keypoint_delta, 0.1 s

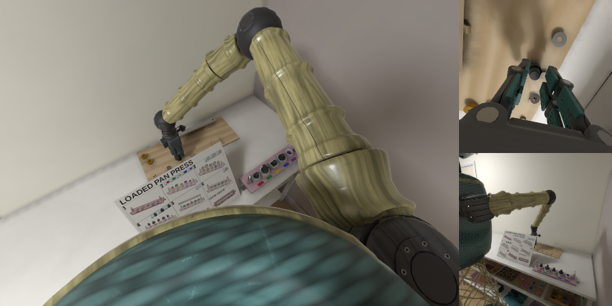R -265 787 564, 0 100 0, 60 1 -80, 28. Base. Head -20 54. Camera 854, 0 81 58, 100 0 0

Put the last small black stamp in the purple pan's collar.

R500513500500500501500501501 B500500500 E500500
